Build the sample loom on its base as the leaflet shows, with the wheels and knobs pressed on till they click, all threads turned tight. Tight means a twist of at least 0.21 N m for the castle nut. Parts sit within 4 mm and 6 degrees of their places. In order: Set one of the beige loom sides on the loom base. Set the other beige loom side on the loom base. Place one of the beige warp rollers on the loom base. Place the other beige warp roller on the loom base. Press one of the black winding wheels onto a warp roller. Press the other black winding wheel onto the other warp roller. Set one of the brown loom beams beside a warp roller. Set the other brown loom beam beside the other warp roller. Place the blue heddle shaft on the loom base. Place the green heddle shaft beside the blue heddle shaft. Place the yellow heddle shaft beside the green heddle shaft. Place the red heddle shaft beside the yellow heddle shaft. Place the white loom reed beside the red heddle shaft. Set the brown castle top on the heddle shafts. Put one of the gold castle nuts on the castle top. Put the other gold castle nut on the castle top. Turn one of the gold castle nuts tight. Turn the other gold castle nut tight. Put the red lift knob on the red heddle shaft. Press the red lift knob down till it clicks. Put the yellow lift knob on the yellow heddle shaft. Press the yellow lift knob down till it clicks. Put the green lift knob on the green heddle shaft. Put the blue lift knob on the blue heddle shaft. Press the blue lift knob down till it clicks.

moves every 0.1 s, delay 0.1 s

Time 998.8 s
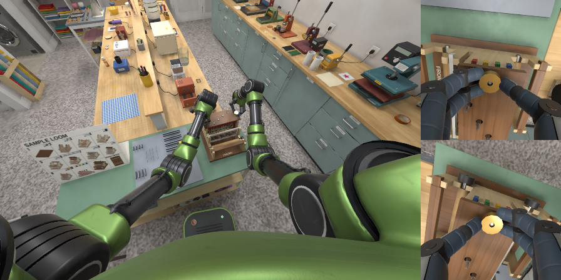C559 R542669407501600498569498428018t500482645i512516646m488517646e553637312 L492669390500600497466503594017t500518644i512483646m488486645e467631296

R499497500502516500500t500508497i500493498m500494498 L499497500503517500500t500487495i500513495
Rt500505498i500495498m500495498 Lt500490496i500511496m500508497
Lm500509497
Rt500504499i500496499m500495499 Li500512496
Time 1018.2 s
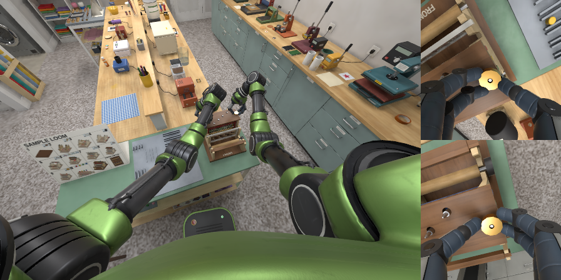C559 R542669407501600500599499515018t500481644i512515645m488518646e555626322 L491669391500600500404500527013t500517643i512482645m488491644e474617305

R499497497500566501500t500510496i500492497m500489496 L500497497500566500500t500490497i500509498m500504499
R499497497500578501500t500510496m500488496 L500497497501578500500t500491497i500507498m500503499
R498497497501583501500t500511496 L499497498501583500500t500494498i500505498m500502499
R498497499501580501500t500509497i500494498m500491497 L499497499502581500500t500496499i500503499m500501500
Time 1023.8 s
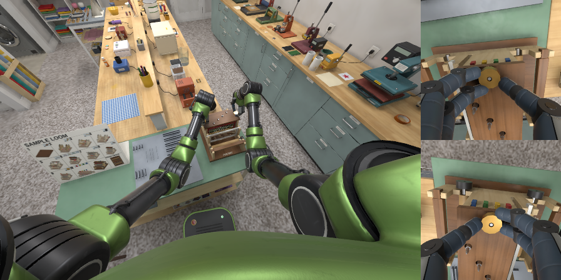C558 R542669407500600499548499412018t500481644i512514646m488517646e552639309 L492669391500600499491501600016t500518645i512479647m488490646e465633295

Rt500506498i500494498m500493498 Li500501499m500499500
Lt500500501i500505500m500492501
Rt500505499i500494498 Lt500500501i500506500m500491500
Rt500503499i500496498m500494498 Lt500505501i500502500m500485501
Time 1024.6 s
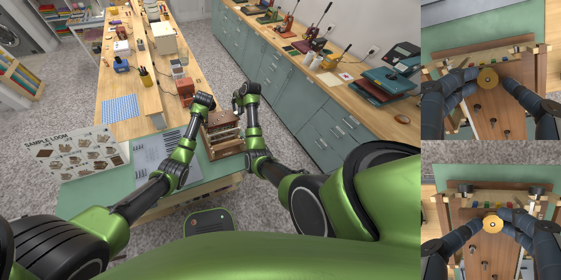C558 R542669408500600500543500410020t500481644i512516647m488520647e552639309 L492669391500600500497500600031t500523646i512477647m488474647e465633294

R499499498500434500500t500496500i500502499m500503499 L499499498500443499500
R499499498500424500500t500501501i500498499m500496499 L500498498500434500500t500496500i500504500m500504500
R499498498500420501500t500505499i500493498m500493498 L499499498500430501500t500495500m500505500
R498498498500422502500t500516494i500485495m500485495 L499498499501432501500i500504500m500505500
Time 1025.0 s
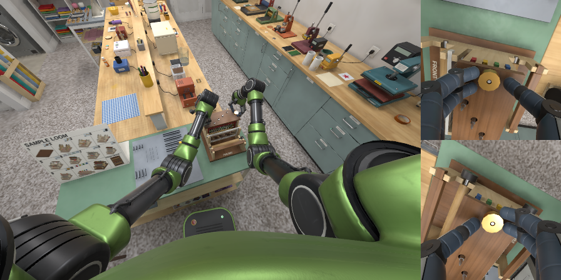C558 R542669408502600500584498447026t500478645i512520646m488522646e554635314 L492669391501600499450501586031t500524645i512477646m488476647e469630297

R497497498500443502500t500525488i500478491m500479492 L498498499501450501500t500497500i500503500m500505500
R497497498500471502500t500520491i500485494m500484494 L498497499501475501500t500493498i500505499m500505499
R498497498500509501500t500517493i500487495m500485495 L498498498500508501500t500485494i500511496m500510496
R498497498500541500500t500516494i500488496 L499498498500536501500t500487495
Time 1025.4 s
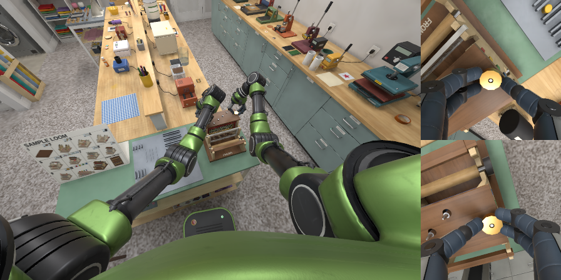C559 R542669407501600501599499510016t500482643i512514645m488518645e555627322 L491669391501600500410501544022t500520645i512481647m488481646e473621302

R499497498500563500500t500515494m500486495 L499498498500556500500i500512496m500506498
R499497498500574501500t500510497i500492498m500490497 L499498498501566500500i500513496
R499497499501579501500t500509497i500493497m500491497 L499497498501571500500t500488496m500503500
R499497499502577501500t500507498i500495498m500493498 L499497499502568500500t500491497i500510497m500502500
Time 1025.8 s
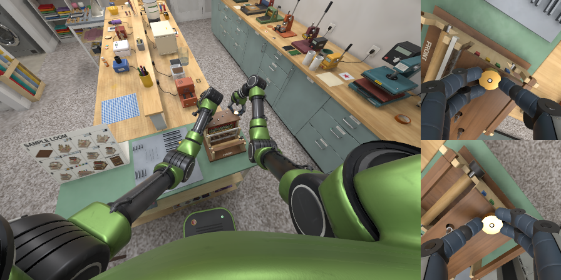C559 R542669407501600499592498461017t500482644i512514646m488518646e555633316 L492669391501600499438501578017t500518644i512481646m488487644e470628298

R498497500502557501500t500503499i500498499m500498499 L499497500502551500500t500497499i500503499m500501500
R498497500502529501500t500500499i500501500m500501500 L499497500502526500500t500501500i500499500m500499500
R498498500501491500500t500498500i500502500m500502500 L499497500502493500500t500503500i500498499m500498499
R499498499501459499500t500497500i500503500m500502500 L499498500501465500500t500504500i500498499m500496499
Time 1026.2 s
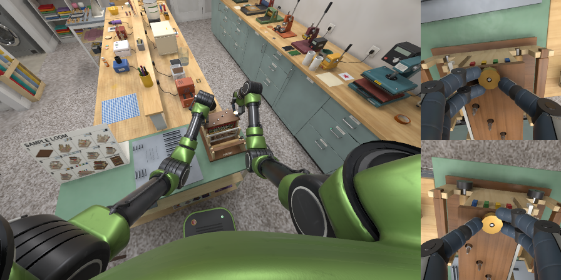C558 R542669408500600499551499414019t500481644i512515646m488519646e552639309 L492669391500600499489501599018t500518644i512480647m488486645e465633294

R499499499500437499500t500497500 L499499500501445500500t500504500i500498500
R499499498500425500500t500501501i500501500m500497500 L499499499501435500500t500499501i500504500m500498502
R499499498500421501500t500509498i500491498m500492498 L498499499501430500500t500490497i500508498m500505500
R498498498500423502500t500521492i500482493m500483494 L498498499501432501500t500478491i500518494m500515496
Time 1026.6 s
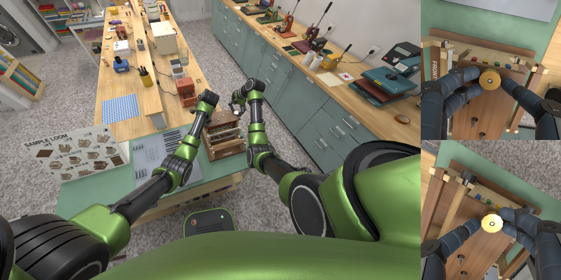C558 R542669408502600499585498447024t500478644i512519646m488521646e554635314 L492669391501600499450501586024t500521645i512478647m488483644e469629297

R497497498500443502500t500528485i500476489m500477490 L498498499501450501500t500471484i500523490m500522491
R498497498500470502500t500523488i500481492m500481492 L498497498501475501500t500476488i500519492m500516493
R498497498500509501500t500520491i500482493m500482493 L499497497500508501500t500479491i500518493m500513495
R499497499500541501500t500518492i500484494m500483494 L499497497500536500500t500482493i500516495m500508497
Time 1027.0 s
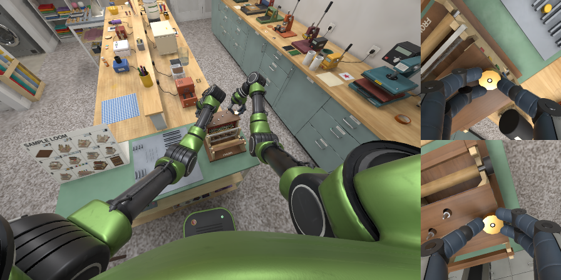C559 R542669407501600500599499510016t500484643i512515645m488518645e555627322 L492669391500600500410500545014t500516643i512481645m488489644e473621302

R499497499500564500500t500517493 L500497497500556500500t500484494i500515495m500507498
R499497499501575500500t500512496i500489496m500488496 L499497498501566500500t500485494i500513496m500505498
R499497499501579500500t500510497i500491497m500490497 L499497498501571500500t500487495i500511496m500504498
R499497499502577501500t500508497i500493498m500492498 L499497499502569500500t500491497i500508498m500503499
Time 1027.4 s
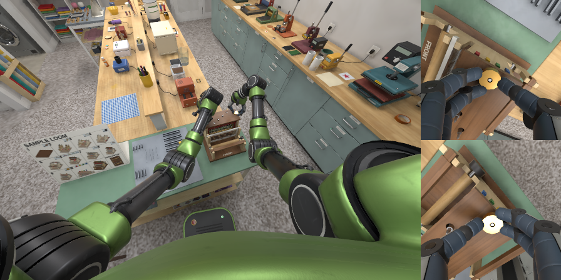C559 R542669407501600499592498461016t500483644i512514645m488518645e555633316 L492669391501600499438501578015t500517644i512481646m488488645e470628298

R499497500502556501500t500503498i500498499m500497499 L499497499502551500500t500497499i500503499m500501499
R498497500502529501500t500500499i500501500m500501500 L499497500503527500500t500501500i500499500m500500499
R498497499502491500500t500499500i500502500m500502500 L498498500502493500500t500502500i500499500m500499500
R498498499501459500500t500497500i500503500m500502500 L498498500501465500500t500503500i500498499m500498500
